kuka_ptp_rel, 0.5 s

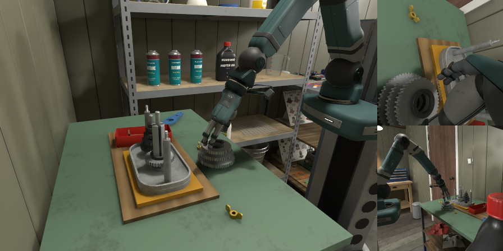R joints -18 23 117 8 -35, 555 155 885, 12 -32 -94, 69 71 -16, 85, tips 15 -3 124, 24 96 125, 6 97 125. Torso joints 566. Camera 716 764 1176, -11 -92 -38, -99 12 1

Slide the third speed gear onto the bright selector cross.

PTP_REL {A1 -0.03, A2 3.17, A3 0.31, A4 -3.48, A5 0.01}
GRIP(84.8)
